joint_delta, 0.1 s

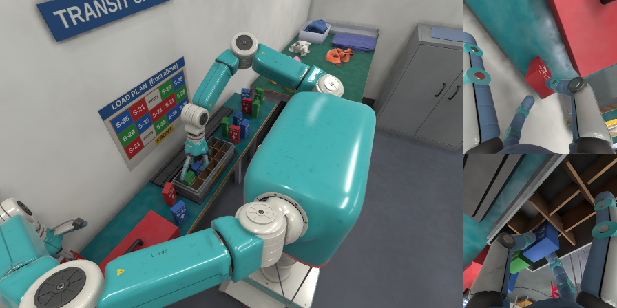R joints 110 25 -100 97 -70 54 87, 389 40 86, 0 17 -98, -100 1 0, 22, tips 0 -17 124, 87 0 116, 0 18 124, -87 0 116. L joints 84 76 -90 72 -75 79 -155, 521 495 105, 1 -1 -100, -97 -23 -1, 27, tips 0 20 123, 94 0 111, 0 -20 123, -93 0 112. Torso joints 428. Base. Camera -2 472 744, 33 -60 -73, -88 -47 -2

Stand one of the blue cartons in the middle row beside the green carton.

R504500499498506500496506t500498500i501500500m500504500r502500502 L499500500500500499500501t500500500i503500497m500500500r497500497 B500500500
